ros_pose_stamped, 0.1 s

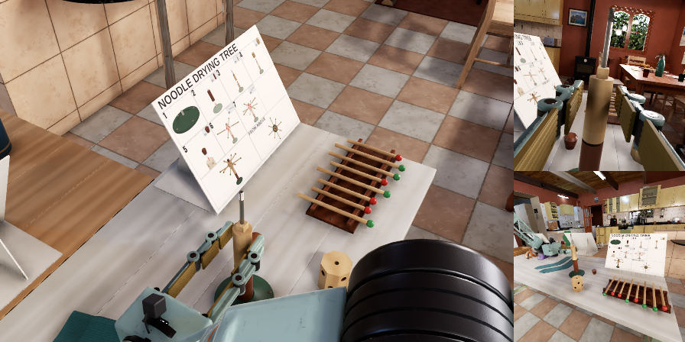R 960 -53 189, 1 -100 0, -100 -1 0, 50. Camera 653 400 856, 38 -63 -67, -86 -51 0
pose: {position: {x: 0.9599, y: -0.0530, z: 0.1888}, orientation: {x: 0.502, y: -0.498, z: 0.503, w: 0.498}}
gripper: {position: 0.0496}

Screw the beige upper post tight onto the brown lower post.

pose: {position: {x: 0.9598, y: -0.0529, z: 0.1889}, orientation: {x: 0.502, y: -0.499, z: 0.503, w: 0.497}}
gripper: {position: 0.0544}
